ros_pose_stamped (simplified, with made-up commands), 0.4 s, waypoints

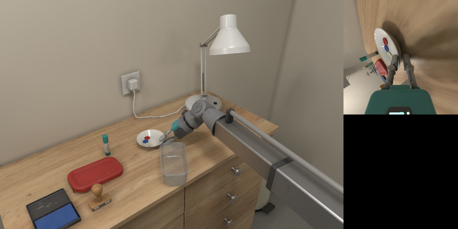R 738 -745 920, 72 1 -69, -69 -2 -72, 10. Camera 601 68 1549, 11 -84 -53, -99 -13 -1
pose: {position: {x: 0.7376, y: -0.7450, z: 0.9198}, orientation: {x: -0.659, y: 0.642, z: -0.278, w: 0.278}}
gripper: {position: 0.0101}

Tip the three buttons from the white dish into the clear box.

pose: {position: {x: 0.7379, y: -0.7453, z: 0.9482}, orientation: {x: -0.659, y: 0.642, z: -0.277, w: 0.278}}
gripper: {position: 0.0000}
